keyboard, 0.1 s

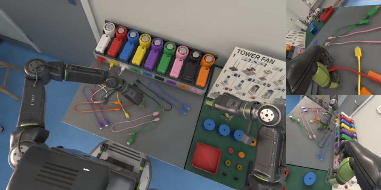R 295 730 170, 0 100 1, -80 -1 60, 26, tips 16 19 106, 16 75 108, 6 44 74, -10 40 66, -21 39 60. L -25 953 270, 15 99 2, -85 12 52, 17, tips 17 -23 105, 17 -66 108, 6 -43 72, -10 -41 63, -22 -40 57. Base. Camera 951, 1 95 32, 100 -1 0

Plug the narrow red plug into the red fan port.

R> x1 L> a3 r2 w2 z2 thumb 0 -1 0
